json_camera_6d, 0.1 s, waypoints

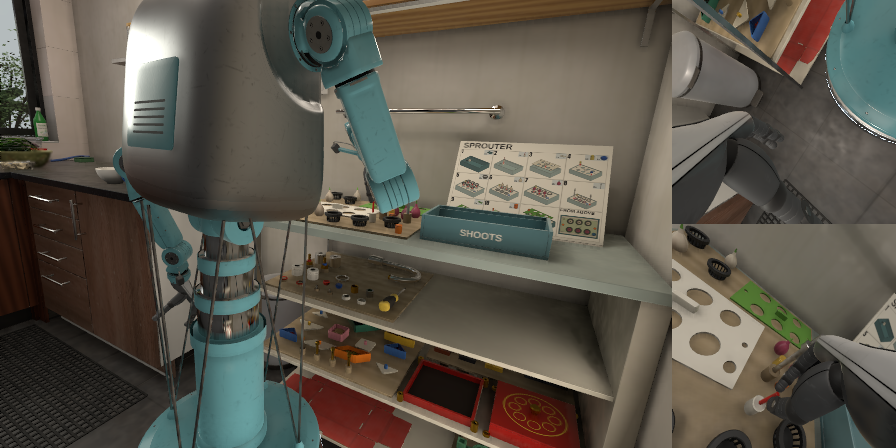R 116 -79 1067, -4 97 23, 67 -14 72, 2, tips 15 35 124, 16 60 125, 6 43 74. L -505 301 1090, -50 86 -12, -50 -40 -77, 96, tips 15 12 123, 21 -106 124, 4 -106 125. Base. Camera 1007, 4 -97 -23
{"right": {"position": [0.116, -0.079, 1.067], "rotation": [-0.738, -0.180, 0.650, 0.674, -0.144, 0.725], "gripper": 0.002, "thumb": [0.015, 0.035, 0.124], "index": [0.016, 0.060, 0.125], "middle": [0.006, 0.043, 0.074]}, "left": {"position": [-0.505, 0.301, 1.090], "rotation": [0.708, 0.328, -0.626, -0.498, -0.398, -0.771], "gripper": 0.096, "thumb": [0.015, 0.012, 0.123], "index": [0.021, -0.106, 0.124], "middle": [0.004, -0.106, 0.125]}, "base": [0.000, 0.000, 0.000]}

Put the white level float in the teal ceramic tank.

{"right": {"position": [0.116, -0.076, 1.068], "rotation": [-0.747, -0.183, 0.639, 0.664, -0.149, 0.733], "gripper": 0.000, "thumb": [0.015, 0.039, 0.124], "index": [0.016, 0.055, 0.125], "middle": [0.006, 0.043, 0.074]}, "left": {"position": [-0.505, 0.300, 1.089], "rotation": [0.707, 0.329, -0.626, -0.499, -0.395, -0.771], "gripper": 0.096, "thumb": [0.015, 0.012, 0.123], "index": [0.021, -0.106, 0.124], "middle": [0.004, -0.106, 0.125]}, "base": [0.000, 0.000, 0.000]}
